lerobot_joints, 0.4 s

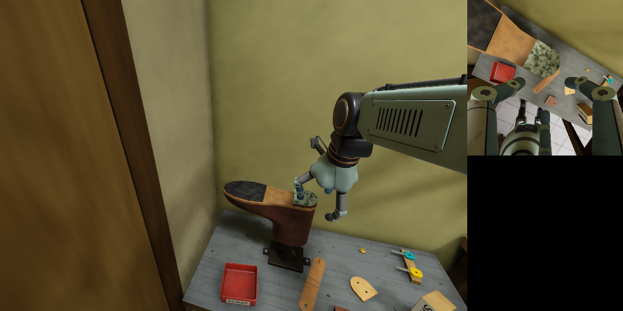R joints 12 -6 101 3 60 103, 431 -81 315, 26 -4 -96, -43 -90 -8, 73, tips 0 -44 147, 38 22 147, -38 22 147. Torso joints 216. Base. Head -9 29. Camera 64 196 668, 86 -14 -49, -16 -99 0
{"j1.pos": 11.8, "j2.pos": -5.8, "j3.pos": 100.5, "j4.pos": 3.1, "j5.pos": 60.1, "j6.pos": 103.3, "grip.pos": 51, "thumb_x.pos": 0.0, "thumb_y.pos": -44.3, "thumb_z.pos": 146.9, "index_x.pos": 38.5, "index_y.pos": 22.0, "index_z.pos": 146.6, "middle_x.pos": -38.5, "middle_y.pos": 22.4, "middle_z.pos": 146.6, "t1.pos": 216.5, "forward.pos": 0.0, "left.pos": 0.0, "turn_left.pos": 0.0, "pan.pos": -9.1, "tilt.pos": 29.1}

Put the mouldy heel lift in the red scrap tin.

{"j1.pos": 9.8, "j2.pos": 12.3, "j3.pos": 74.3, "j4.pos": 2.1, "j5.pos": 83.1, "j6.pos": 105.6, "grip.pos": 51, "thumb_x.pos": 0.0, "thumb_y.pos": -44.0, "thumb_z.pos": 147.0, "index_x.pos": 38.3, "index_y.pos": 21.8, "index_z.pos": 146.6, "middle_x.pos": -38.7, "middle_y.pos": 22.6, "middle_z.pos": 146.6, "t1.pos": 216.5, "forward.pos": 0.0, "left.pos": 0.0, "turn_left.pos": 0.0, "pan.pos": -9.0, "tilt.pos": 29.1}
